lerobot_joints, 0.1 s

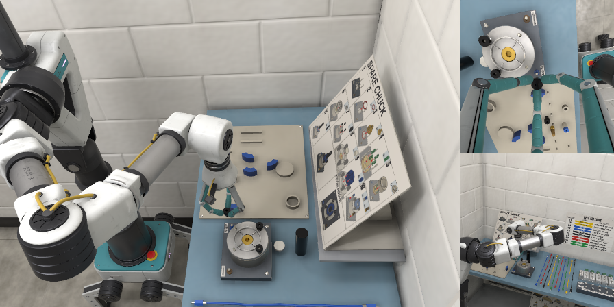R joints 113 56 -118 130 93 -75 -69, 462 -220 125, 0 0 -100, -76 65 0, 15, tips 0 -14 199, 12 7 199, -12 7 199. Torso joints 410. Base. Camera 591 -821 1073, -10 64 -76, 99 5 -9
{"j1.pos": 112.7, "j2.pos": 56.3, "j3.pos": -117.7, "j4.pos": 129.9, "j5.pos": 93.2, "j6.pos": -75.4, "j7.pos": -69.2, "grip.pos": 8, "thumb_x.pos": 0.0, "thumb_y.pos": -14.1, "thumb_z.pos": 198.6, "index_x.pos": 11.7, "index_y.pos": 6.6, "index_z.pos": 199.0, "middle_x.pos": -12.0, "middle_y.pos": 7.1, "middle_z.pos": 199.1, "t1.pos": 409.7, "forward.pos": 0.0, "left.pos": 0.0, "turn_left.pos": 0.0}

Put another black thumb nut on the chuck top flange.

{"j1.pos": 113.2, "j2.pos": 58.7, "j3.pos": -118.7, "j4.pos": 128.6, "j5.pos": 92.6, "j6.pos": -76.2, "j7.pos": -90.8, "grip.pos": 0, "thumb_x.pos": 0.0, "thumb_y.pos": -5.0, "thumb_z.pos": 195.6, "index_x.pos": -0.6, "index_y.pos": -1.0, "index_z.pos": 194.1, "middle_x.pos": 1.4, "middle_y.pos": -0.8, "middle_z.pos": 193.7, "t1.pos": 411.7, "forward.pos": -0.1, "left.pos": 0.1, "turn_left.pos": 0.0}
